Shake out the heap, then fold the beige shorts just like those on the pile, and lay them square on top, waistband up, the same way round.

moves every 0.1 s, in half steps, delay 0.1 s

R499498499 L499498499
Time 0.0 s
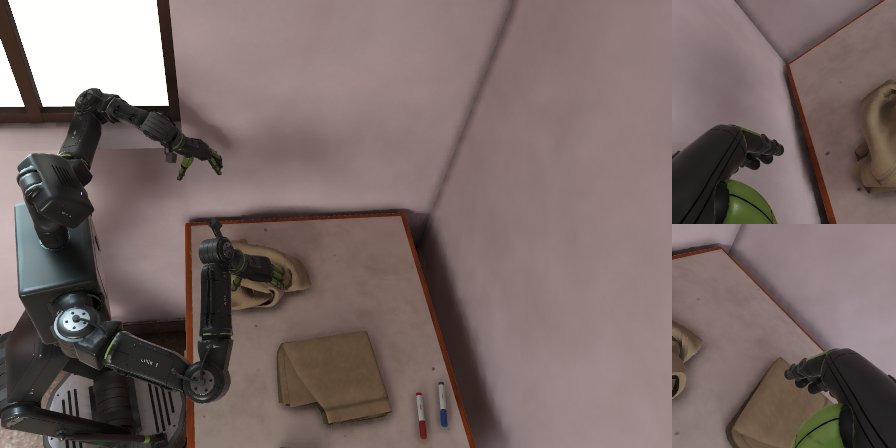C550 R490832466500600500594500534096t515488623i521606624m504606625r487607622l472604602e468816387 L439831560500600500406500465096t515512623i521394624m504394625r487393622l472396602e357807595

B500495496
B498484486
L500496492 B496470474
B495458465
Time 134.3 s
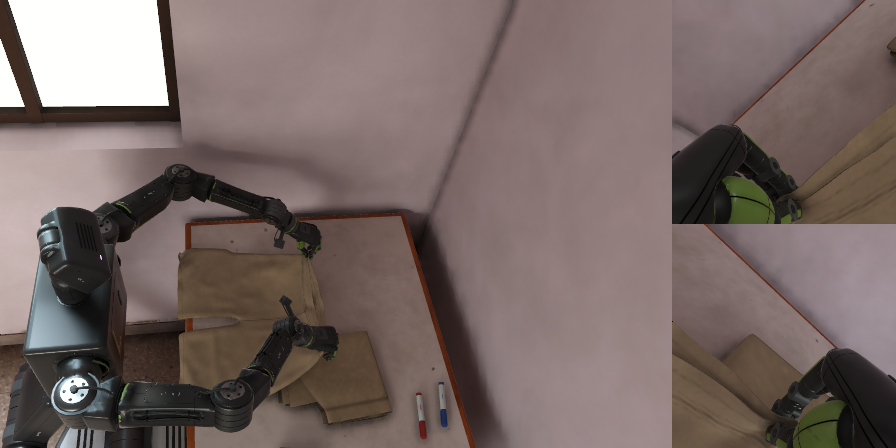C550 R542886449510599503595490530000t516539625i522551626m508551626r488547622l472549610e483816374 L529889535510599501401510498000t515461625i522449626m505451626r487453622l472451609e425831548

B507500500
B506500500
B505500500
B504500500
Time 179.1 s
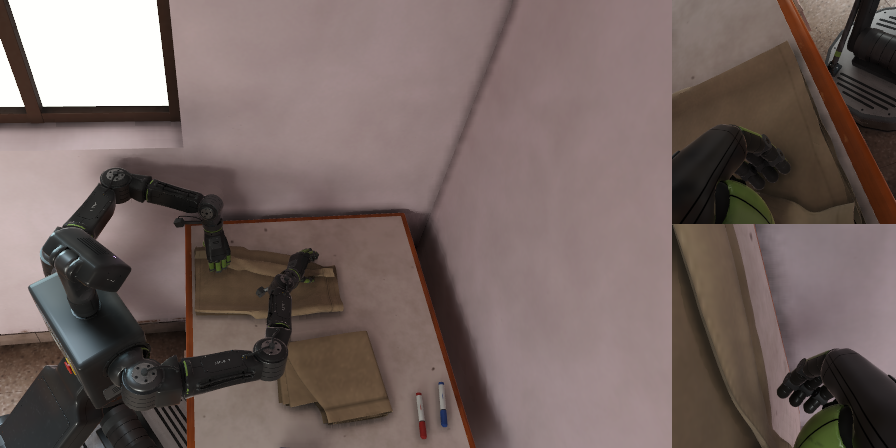C550 R533908533565570529484475596055t515512624i521582626m504582626r487582621l472584609e501857424 L447908538487594532466466587055t515488625i521418626m504418625r488418622l472416609e375850556

R493498524 L492498528
R494498527 L492498531e493494502
R494498530 L492498531
R492498528 L492498534
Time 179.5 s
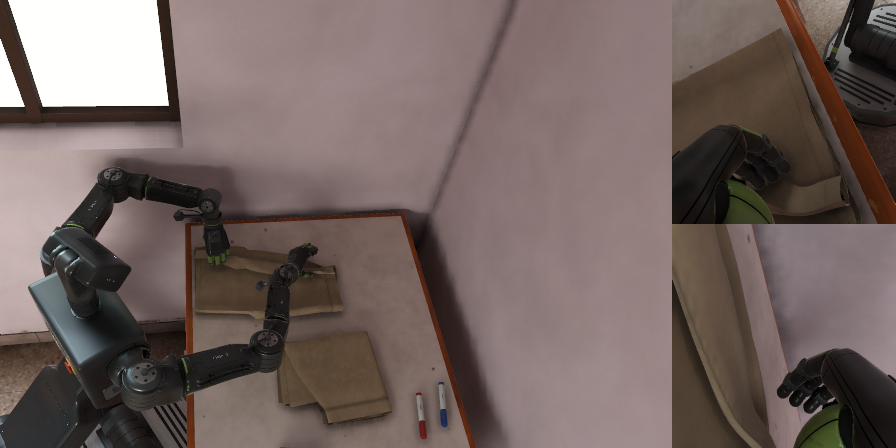C550 R532908539565570529484476596055t515512624i521582626m504582626r487582621l472584609e498857430 L446908544487594532466466587055t515488625i521418626m504418625r488418622l472416609e373850557

R492500528 L492498534
R494498530 L492498534
R494498527 L494498533
R495498526 L494498530
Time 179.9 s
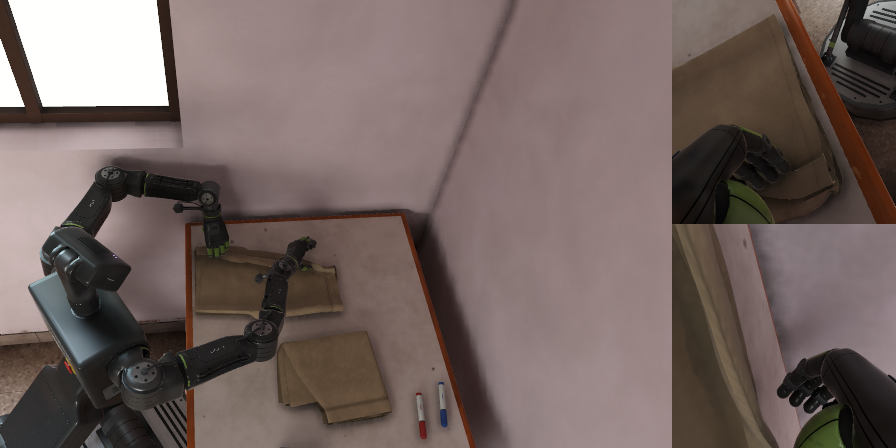C550 R530908546565570529484476596055t515512624i521582626m504582626r487582621l472584609e494858437 L444908552487594532466466588055t515488625i521418626m504418625r488418622l472416609e371849557

R495498523 L495498526i500501500
R495498517500500500500 L496498524
R496496516 L498498520
R496496510 L500498511
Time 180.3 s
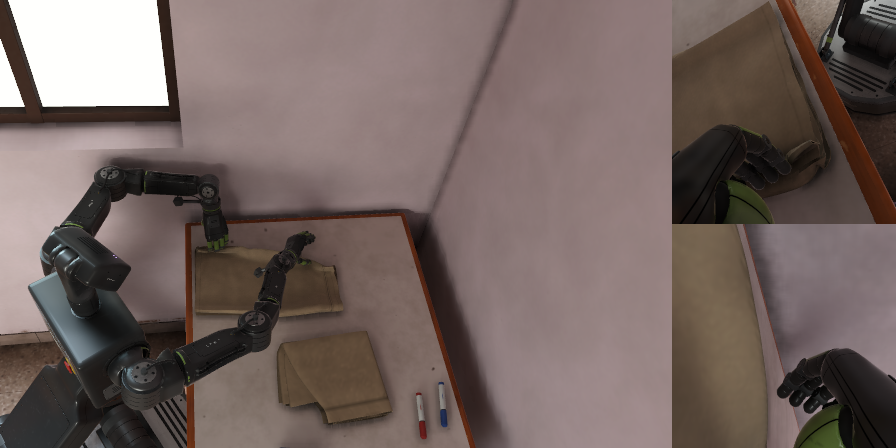C550 R530908552566570529484476596055t515512624i521582626m504582626r487582621l472584609e490858443 L443908559487594532466466588055t515488625i521419626m504418625r488418622l472416609e371850557

R496496504 L503494506
R497488497 L504486504
R494474494 L506474500
R493458490e514470491 L506458497
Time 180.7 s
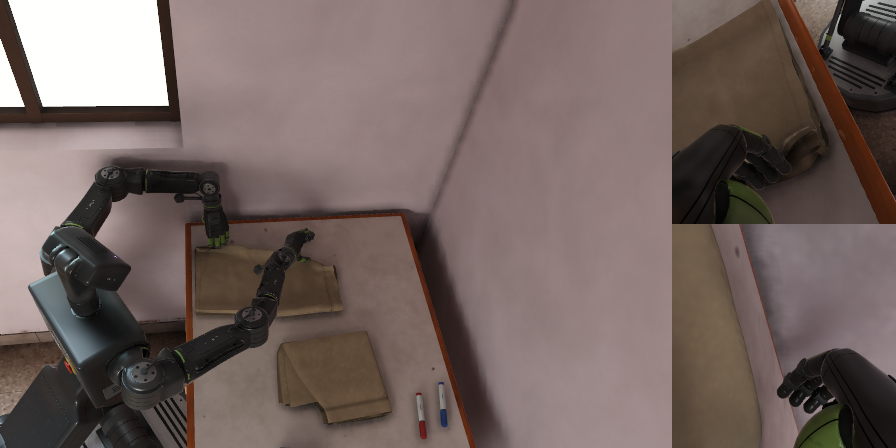C550 R529907554566570529484476596055t515512624i521582626m504582626r487582621l472584609e488857445 L443907562487594532466466588055t515488625i521419626m504418625r488418622l472416609e372849557

R490446487e517456488 L506444497e506472497
R488438483 L504438498
R488438483 L504438498
R491462489 L503462497
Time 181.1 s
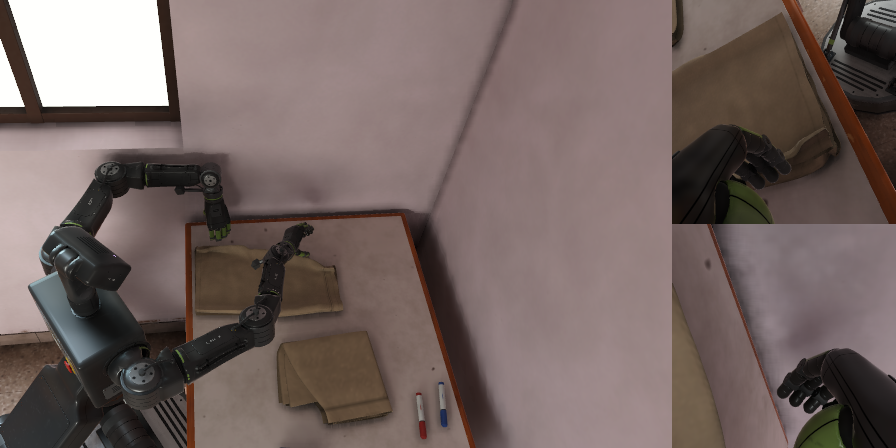C550 R527896552566570529484475596055t515512624i521582626m504582626r487582621l472584609e492848442 L445896562487594532466466587055t515488625i521419626m504418625r488418622l472416609e373844557

R497484494
hold
L499498499
R503498494 L496496493
